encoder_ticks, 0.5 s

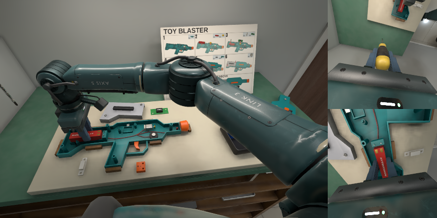R joints 85 -8 -90 60 -94 88 -11, 485 103 57, 0 0 -100, -98 20 0, 23. L joints 110 28 -88 47 95 -110 -81, 586 277 300, 1 0 -100, -98 21 -1, 29. Torso joints 346. Base. Head -19 43. Camera 108 -27 459, 69 -24 -68, -33 -95 0
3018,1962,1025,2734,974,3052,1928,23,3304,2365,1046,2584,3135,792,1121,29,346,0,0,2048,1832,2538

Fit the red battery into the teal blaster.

3007,1960,1018,2729,968,3041,1927,0,3304,2364,1046,2582,3134,792,1120,0,346,0,0,2048,1832,2538
